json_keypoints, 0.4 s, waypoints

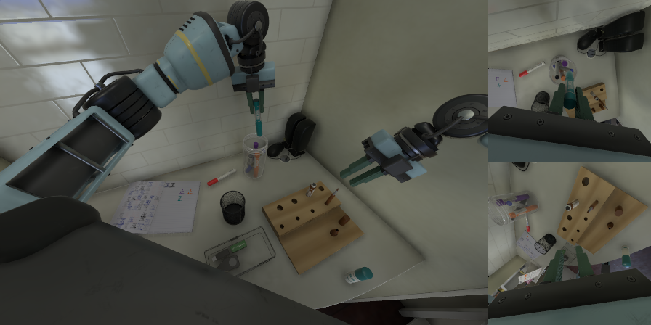R 509 -151 235, -12 48 -87, -12 -87 -47, 25. L 634 138 308, 10 -13 -99, 25 -96 15, 19. Base. Head 19 48. Camera 183 26 572, 63 22 -74, 32 -95 0
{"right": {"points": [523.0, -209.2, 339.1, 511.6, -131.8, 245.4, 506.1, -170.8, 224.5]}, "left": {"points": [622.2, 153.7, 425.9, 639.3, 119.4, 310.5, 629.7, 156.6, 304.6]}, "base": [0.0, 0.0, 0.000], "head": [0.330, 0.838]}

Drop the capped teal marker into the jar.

{"right": {"points": [530.1, -196.1, 319.2, 525.5, -135.8, 213.2, 531.3, -177.5, 198.6]}, "left": {"points": [634.4, 149.4, 424.4, 650.9, 136.1, 305.9, 646.0, 155.6, 304.7]}, "base": [0.0, -0.1, 0.000], "head": [0.327, 0.837]}
